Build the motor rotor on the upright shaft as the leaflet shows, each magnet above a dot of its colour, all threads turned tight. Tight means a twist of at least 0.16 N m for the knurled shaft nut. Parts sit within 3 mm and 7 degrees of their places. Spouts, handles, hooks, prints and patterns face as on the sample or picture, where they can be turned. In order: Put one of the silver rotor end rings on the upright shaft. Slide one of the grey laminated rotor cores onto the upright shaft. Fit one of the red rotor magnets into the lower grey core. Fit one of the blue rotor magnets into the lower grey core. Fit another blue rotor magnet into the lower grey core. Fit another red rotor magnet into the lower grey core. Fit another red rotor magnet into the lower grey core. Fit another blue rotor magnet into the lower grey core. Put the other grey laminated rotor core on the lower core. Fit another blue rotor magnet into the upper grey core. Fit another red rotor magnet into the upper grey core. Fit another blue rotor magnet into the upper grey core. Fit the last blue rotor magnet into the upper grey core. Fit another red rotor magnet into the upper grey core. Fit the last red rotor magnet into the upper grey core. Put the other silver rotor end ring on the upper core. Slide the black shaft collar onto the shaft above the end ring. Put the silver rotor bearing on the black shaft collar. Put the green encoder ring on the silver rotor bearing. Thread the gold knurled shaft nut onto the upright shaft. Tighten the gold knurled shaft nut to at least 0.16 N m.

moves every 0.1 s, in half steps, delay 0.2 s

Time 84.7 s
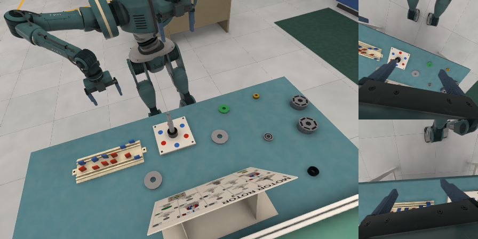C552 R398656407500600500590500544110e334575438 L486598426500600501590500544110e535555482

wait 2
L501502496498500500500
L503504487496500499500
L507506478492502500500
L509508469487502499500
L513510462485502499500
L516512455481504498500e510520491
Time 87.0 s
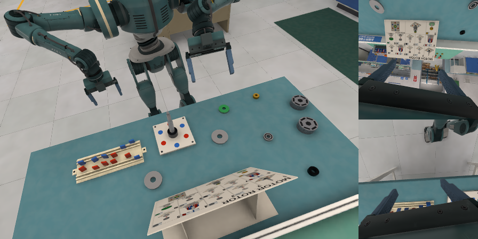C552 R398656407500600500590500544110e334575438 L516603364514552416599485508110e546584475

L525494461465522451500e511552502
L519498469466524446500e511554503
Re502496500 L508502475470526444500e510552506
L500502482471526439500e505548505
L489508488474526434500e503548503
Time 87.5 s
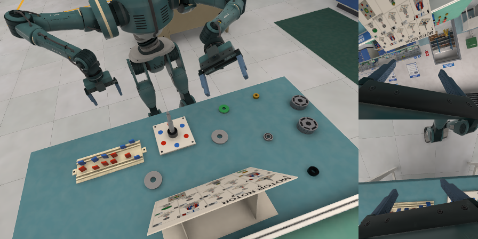C552 R398656406500600500590500544110e334575437 L522602354509516402581442497110e549598476

L480510493475526432500
L472518494479528429500
L467526498482528426500
L461532501484528426500
L460542504486528425500
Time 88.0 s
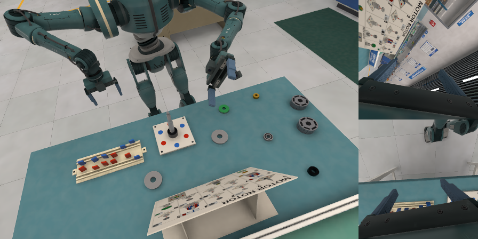C552 R398656407500600500590500544110e334575437 L514608352482496402521402500110e549608477

L464554505490526424500
L468564506492526426500
L475572508497526427500e491520498
L484582510501524428500e491520498
L495588512503522429500e491518498
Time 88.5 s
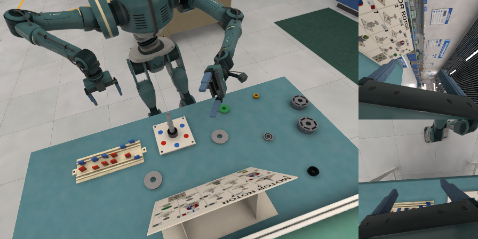C552 R398656407500600500590500544110e334575437 L506622353460508409460409510110e547615477

L503592514504522433500e491516498
L512590516508520438500e493512498
L521590518511520442500e491514498
L527586518513518445500e491512498
L529580520512516450500e493510498
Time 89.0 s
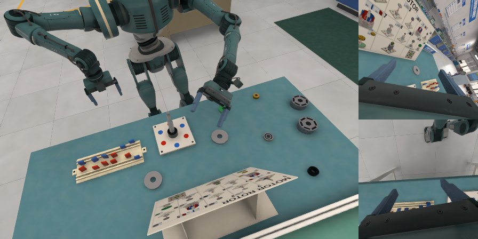C552 R398656407500600501590500544110e334575438 L508647358456539419417447519110e544619476

L532572521513514454500e494510499
L534566523515512459500e494510499
L534558521514510464500e494508499
L533552519513510468500e494506499
L531542517510508473500e496506499
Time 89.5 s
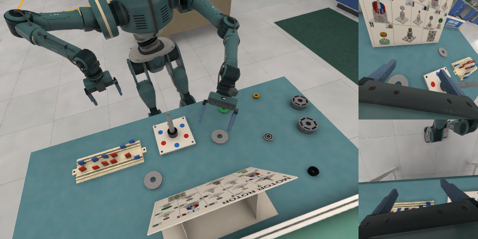C552 R398656407500600500590500544110e334575438 L517666363468565431405483527110e543622476

L527534516509506477500e498506500
L522526513508504484500e498504500
L516518508507502488500e496504499
L510512506504502493500
L503506503
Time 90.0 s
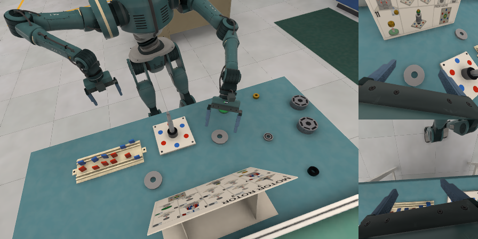C552 R398656407500600500590500544110e334575438 L524675367478576438405499532110e542624476

hold
L500500500500500498500
hold
L500498500500500500500
hold
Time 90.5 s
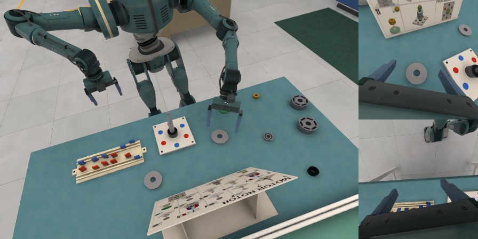C552 R398656407500600500590500544110e334575438 L524676368480577439405500532110e542624476

L500498500500500500487
L500492500
L498488500500500502500
L497514503
L495544503502500501500
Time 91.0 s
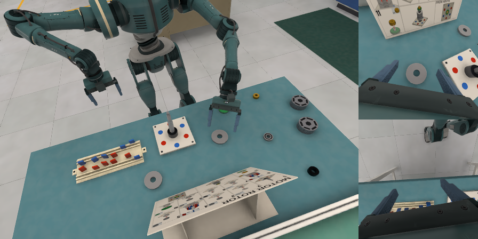C552 R398656407500600500590500544110e334575438 L524674368479577439405500532097e542623476

L494548501
L498532499
L500516500
hold
hold
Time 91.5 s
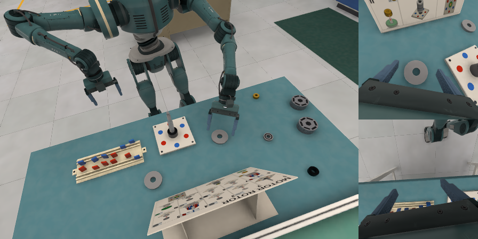C552 R398656407500600500590500544110e334575438 L523683368478577440405499532097e539627475

hold
L500512498
L500524498500500500490
L497534497
L497536497
L498532499
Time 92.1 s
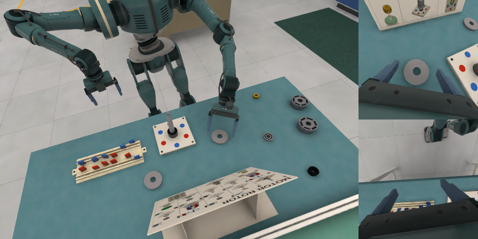C552 R398656407500600500590500544110e334575438 L523686368478577440405499533089e537629474

L500522500
L502512500
L500504500
hold
L500502500500500500460
